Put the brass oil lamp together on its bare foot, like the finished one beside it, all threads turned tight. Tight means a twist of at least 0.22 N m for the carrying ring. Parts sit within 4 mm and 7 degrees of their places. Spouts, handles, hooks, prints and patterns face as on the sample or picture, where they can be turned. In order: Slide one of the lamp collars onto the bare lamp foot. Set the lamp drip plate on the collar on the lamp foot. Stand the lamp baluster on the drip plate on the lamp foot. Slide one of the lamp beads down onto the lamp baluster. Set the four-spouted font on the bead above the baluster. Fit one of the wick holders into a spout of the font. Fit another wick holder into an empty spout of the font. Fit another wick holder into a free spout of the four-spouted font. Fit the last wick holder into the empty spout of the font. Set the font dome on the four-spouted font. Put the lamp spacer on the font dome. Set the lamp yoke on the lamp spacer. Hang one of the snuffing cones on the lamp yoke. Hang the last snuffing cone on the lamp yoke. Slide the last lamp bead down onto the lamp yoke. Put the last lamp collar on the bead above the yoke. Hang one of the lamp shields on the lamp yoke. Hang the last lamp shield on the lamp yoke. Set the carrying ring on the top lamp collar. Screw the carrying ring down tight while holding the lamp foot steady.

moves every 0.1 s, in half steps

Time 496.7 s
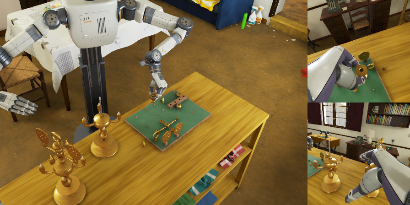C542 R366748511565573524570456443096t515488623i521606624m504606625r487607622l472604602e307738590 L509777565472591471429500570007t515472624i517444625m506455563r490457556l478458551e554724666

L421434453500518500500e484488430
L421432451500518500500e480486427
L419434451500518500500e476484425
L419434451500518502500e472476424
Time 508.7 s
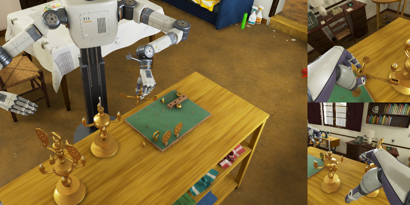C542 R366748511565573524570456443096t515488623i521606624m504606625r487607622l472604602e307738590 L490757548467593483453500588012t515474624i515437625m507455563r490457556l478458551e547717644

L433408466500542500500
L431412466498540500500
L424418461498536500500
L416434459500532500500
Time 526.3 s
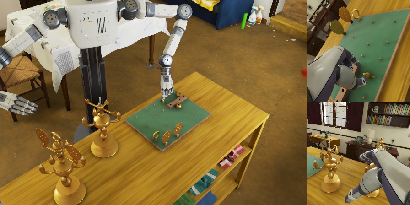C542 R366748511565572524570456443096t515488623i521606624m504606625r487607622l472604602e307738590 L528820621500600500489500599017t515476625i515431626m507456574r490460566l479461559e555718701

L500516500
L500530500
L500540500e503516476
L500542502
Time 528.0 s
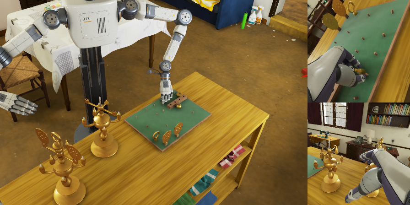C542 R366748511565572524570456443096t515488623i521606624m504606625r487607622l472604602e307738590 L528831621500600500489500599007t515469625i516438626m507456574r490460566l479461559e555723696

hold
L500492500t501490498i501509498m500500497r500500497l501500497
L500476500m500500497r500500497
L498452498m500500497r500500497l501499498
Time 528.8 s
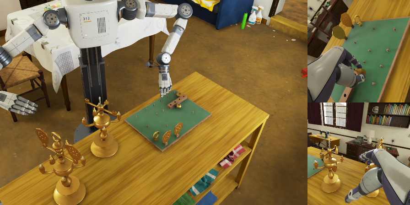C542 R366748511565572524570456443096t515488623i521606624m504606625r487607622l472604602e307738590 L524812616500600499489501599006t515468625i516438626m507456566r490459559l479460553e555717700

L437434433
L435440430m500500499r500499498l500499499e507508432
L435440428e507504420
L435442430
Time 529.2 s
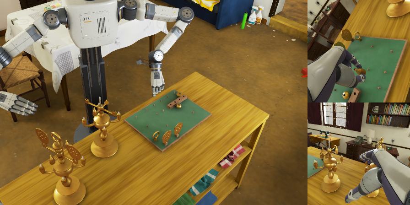C542 R366748511565573524570456443096t515488623i521606624m504606625r487607622l472604602e307738590 L511800602500600500489500599006t515468625i516438626m507456565r490458557l478459552e556718688

L435440430
L435440430
L435440428
L435442428
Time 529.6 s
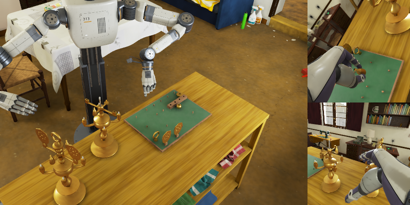C542 R366748511565573524570456443096t515488623i521606624m504606625r487607622l472604602e307738590 L498788588500600500489500599006t515468625i516438626m507456565r490458557l478459552e555719670

L435440428e477486399
L435440430e471482400
L435438430e465478402
L435440430e462476407
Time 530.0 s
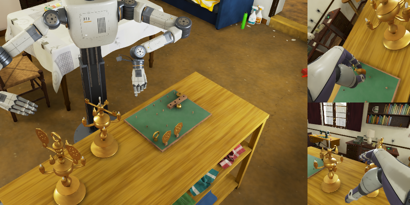C542 R366748511565573524570456443096t515488623i521606624m504606625r487607622l472604602e307737590 L485776574500600500489500599006t515468625i516438626m507456565r490458557l478459552e550716650

L435440430
L435440428
L437442431
L435440430
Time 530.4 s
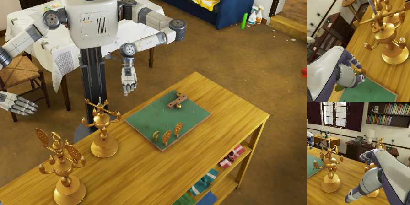C542 R366748511565573524570456443096t515488623i521606624m504606625r487607622l472604602e307738590 L472764559500600500489500599006t515468625i516438626m507456565r490458557l478459552e541711633

L435440430e440468427
Re500498498 L435440428e435464432
L435440428e431462436
L435448430
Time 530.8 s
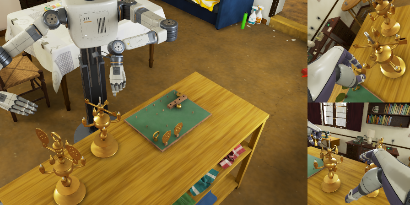C542 R366748511565573524570456443096t515488623i521606624m504606625r487607622l472604602e307738590 L459752545500600500489500599006t515468625i516438626m507456565r490458557l478459552e528704619

L439458433
L451482448
L473512471
L491526491
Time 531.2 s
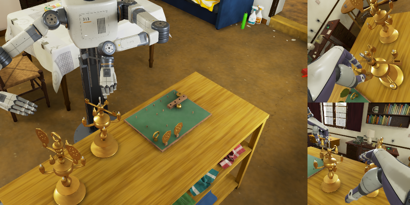C542 R366748511565572524570456443096t515488623i521606624m504606625r487607622l472604602e307738590 L451751536500600500489500599006t515468625i516438626m507456565r490458557l478459552e517702611

hold
L502504500
hold
hold
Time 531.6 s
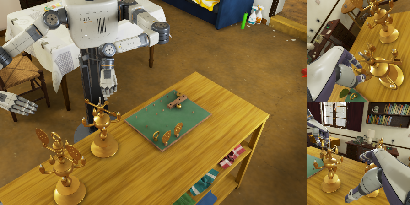C542 R366748511565573524570456443096t515488623i521606624m504606625r487607622l472604602e307738590 L451752536500600500489500599006t515468625i516438626m507456565r490458557l478459552e517704610

hold
hold
L500504504498500502500t502492498r500499500
L497508508496500502500
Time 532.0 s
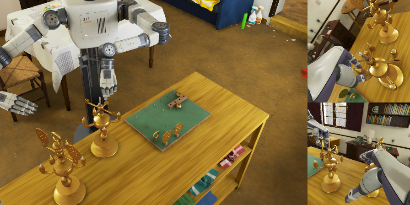C542 R366748511565572524570456443096t515488623i521606624m504606625r487607622l472604602e307738590 L451752537499600499489501599006t516468625i516438626m507456565r490458557l478459552e517704610

L497514508
L500518504498500500500
L500520500
L500518500
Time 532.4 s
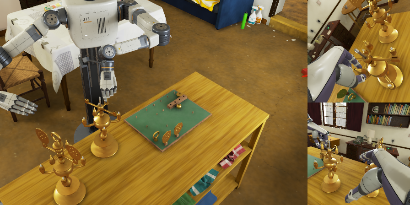C542 R366748511565572524570456443096t515488623i521606624m504606625r487607622l472604602e307738590 L451756537499600497489502599006t516468625i516438626m507456565r490457557l478459552e518706611

L500518500
L500518500
L500512500
hold
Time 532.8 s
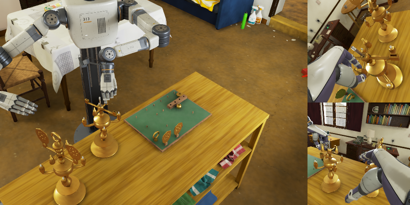C542 R366748511565572524570456443096t515488623i521606624m504606625r487607622l472604602e307738590 L451759537499600498489502599006t516468625i516438626m507456565r490457557l478459552e517708611

hold
Lt500494498i501507498
L500498500t500498499i500502499
Lt500501500i500499500
Lt500503500i499497500
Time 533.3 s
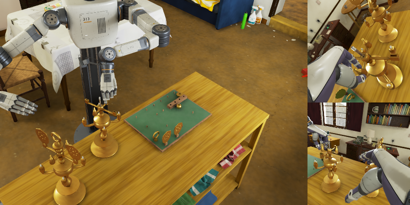C542 R366748511565572524570456443096t515488623i521606624m504606625r487607622l472604602e307738590 L451758537499600497489502599008t516469625i515437626m507456565r490457557l478459552e517708611

Lt500505500i500495500
Lt500507500i500493500m500501503r500502503l500501503
Lt499504500i500496500m500502504r500502504l500501504
Lm499500507r500501503l500501502
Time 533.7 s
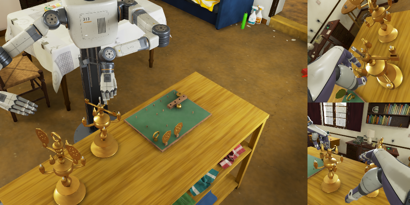C542 R366748511565572524570456443096t515488623i521606624m504606625r487607622l472604602e307738590 L451758537499600497489502599017t516475625i515430626m507457568r490459560l478460555e517708611

Li500501500m499500506r500500502l500500502
L502484500t500508500i500492500m500500502r500500502l500500503e502486500
Re502502500 L502462500m500500502e502472500
L509440507498496500500r500500502
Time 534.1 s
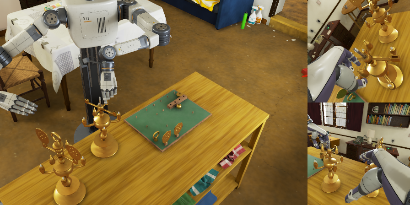C542 R366748511565572524570456443096t515488623i521606624m504606625r487607622l472604602e307737590 L451755537499600497489503599025t515481625i515424626m506457572r490459563l478460558e518705611

L520434518498490502500m500499502r500500502l501500501
L539456532496480504500r500500502
L559506547495470506500r500500502
L574546557493462505500l500501501e558524543
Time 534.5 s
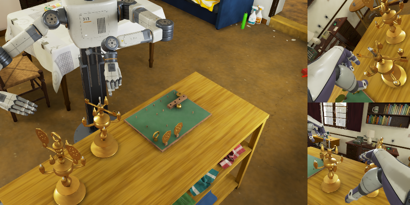C542 R366748511565572524570456443096t515488623i521606624m504606625r487607622l472604602e307738590 L458747543498600494477505597029t515483625i515422626m506456574r490459565l479460559e524702615

L578558559493460505500e557526547
L578558559493460505500
L576558559493462505500
L574554557493462505500
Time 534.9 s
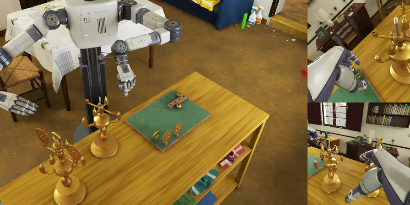C542 R366748511565572524570456443096t515488623i521606624m504606625r487607622l472604602e307738590 L473759555496599488451508587029t515484625i515422626m506456574r490459566l478461560e535709625

L576556559493460505500e541532551
L576556561493460505500
L574556558493462505500
L576558559494462503500
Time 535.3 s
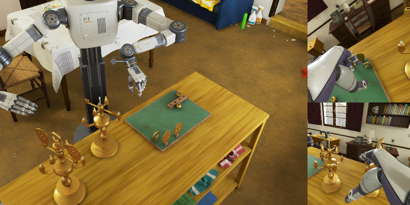C542 R366748511565572524570456443096t515488623i521606624m504606625r487607622l472604602e307738590 L488770566496598482429510570029t515484625i515422626m506456574r490459566l478461560e543716636

L576556559494460503500e530532558
L576556559493460505500e528524559
L574556558493460505500
L576556559493462505500
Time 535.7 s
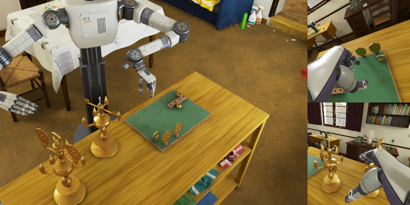C542 R366748511565572524570456443096t515488623i521606624m504606625r487607622l472604602e307738590 L503781578499597476413510548029t515484625i515422626m506456574r490459566l478461560e549722648

L576556559493462505500
L576556557493460505500
L574556558493460505500e515514560
L574556557491460505500e512512558
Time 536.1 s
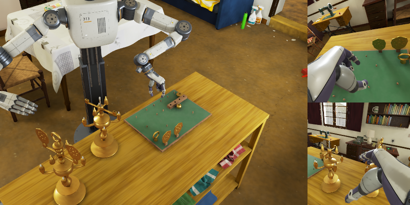C542 R366748511565572524570456443096t515488623i521606624m504606625r487607622l472604602e307738590 L518792589502596472403508522029t515484625i515422626m506456574r490459566l478461560e552727662

L574556558491460505500e510508555
L574556558493462505500
L574556558493462505500
L576556557493460505500
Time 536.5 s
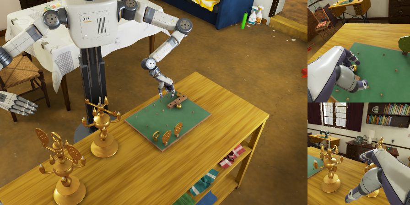C542 R366748511565572524570456443096t515488623i521606624m504606625r487607622l472604602e307738590 L534803601507594467400505495029t515484625i515422626m506456574r490459566l478461560e554728673

L574556557493460505500
L571558552493464505500e502500532
L566566543494468503500
L550562524496476504500
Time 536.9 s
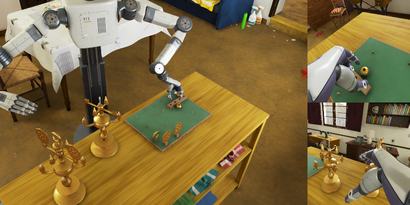C542 R366748511565572524570456443096t515488623i521606624m504606625r487607622l472604602e307738590 L548815611512593465405501470029t515484625i515422626m506456574r490459566l478461560e554729680

L531554507498486502500
L513532495
L502516496
hold
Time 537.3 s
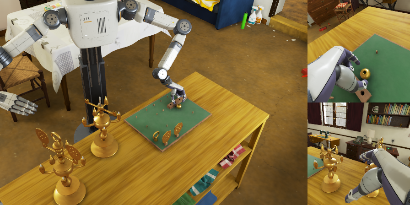C542 R366748511565572524570456443096t515488623i521606624m504606625r487607622l472604602e307738590 L552823612513593465407500464029t515484625i515422626m506456574r490459566l478461560e553732679

L500500500
hold
L502504498
L504518496
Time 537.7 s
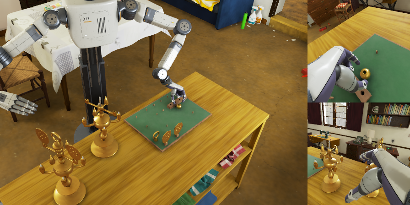C542 R366748511565572524570456443096t515488623i521606624m504606625r487607622l472604602e307738590 L552823612513593465407500464029t515484625i515422626m506456574r490459566l478461560e553732679

L507532493
L505534491
L505528491
L503516494
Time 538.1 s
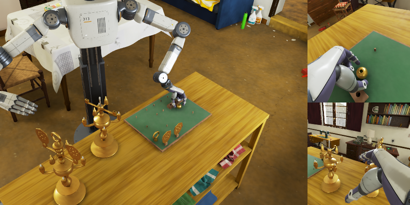C542 R366748511565572524570456443096t515488623i521606624m504606625r487607622l472604602e307738590 L554829610513593465407500464029t515484625i515422626m506456574r490459566l478461560e552736676

hold
hold
Lt500498500i500503500
Lt500495500i500507500
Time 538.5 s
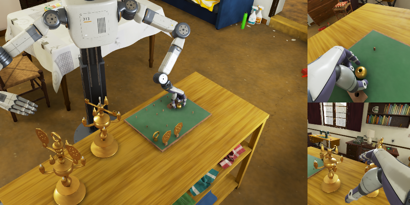C542 R366748511565572524570456443096t515488623i521606624m504606625r487607622l472604602e307738590 L554830610513593465407500464027t515483625i515424626m506456574r490459566l478461560e552736676

Lt500495500
Lt500495500i500507500
Lt500495500i500507500
Lt500495500i500507500
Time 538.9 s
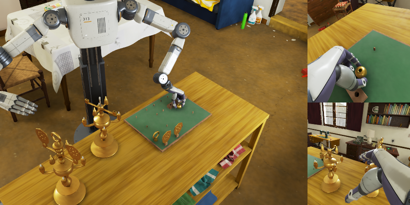C542 R366748511565572524570456443096t515488623i521606624m504606625r487607622l472604602e307738590 L554830610513593465407500464018t515477625i515432626m506456574r490459566l478461560e552736676

Lt500499499i500504499
Lt500495499i501507498m500500499r500500499l501500499
Lt500490498i501511497m500500497r500500497l501500497
Lt501486497i502512497
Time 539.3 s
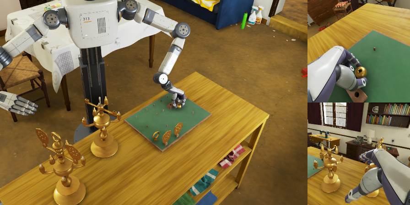C542 R366748511565572524570456443096t515488623i521606624m504606625r487607622l472604602e307738590 L554830610513593465407500464017t515477625i515434626m506456572r490459564l479461558e552736676

Lm500500497r500500497l501500497
L500490500i502512497m500500497r500500497l501499497
L500472500m500500497
L498444498i501513496m500500497r500500497l500500498
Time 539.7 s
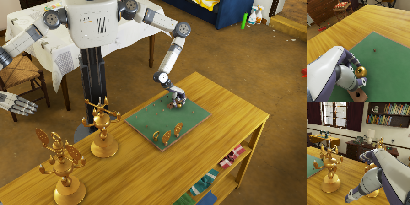C542 R366748511565572524570456443096t515488623i521606624m504606625r487607622l472604602e307738590 L554827610513593465407500464016t515477624i516434626m506456569r491460561l480460555e552735677

L491420493500502500500m500500497l500500498
L472410479500512500500m500500497r499499497l500500498
L450416462500522500500
L433424446500528500500m500500497l500499499
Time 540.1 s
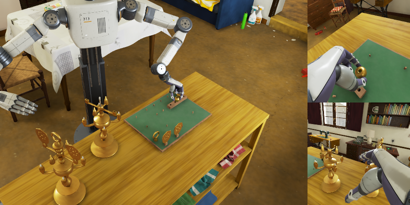C542 R366748511565572524570456443096t515488623i521606624m504606625r487607622l472604602e307738590 L547810605510593464404500473017t515477624i515434625m507456565r490459558l479460552e554730679

L424430439500532500500e500490466
L422434439500534500500m500499498r500499499l500499499e499488458
L422434439500534500500e497490455
L422434441500532500500e495492453
